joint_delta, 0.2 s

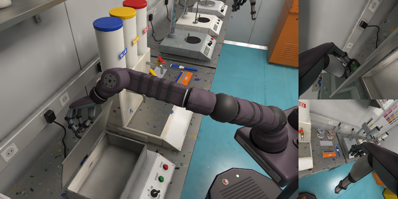R joints -64 21 -9 68 -38 84 51, 486 71 1455, 0 0 -100, 100 0 0, 114, tips 15 -24 137, 21 109 141, 4 109 141, -13 110 136, -28 111 118. L joints -81 -37 -105 58 -80 55 1, 285 949 1217, -29 35 -89, -71 -70 -4, 0, tips 12 -41 138, 22 -42 140, 5 -48 141, -13 -55 137, -27 -45 121. Torso joints 589. Camera -318 940 1839, 69 -31 -66, -41 -91 0

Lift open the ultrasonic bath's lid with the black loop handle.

R500497500504500499500500 L424473485406481532464500t506468483i495519489m500512493r501508497l500499500
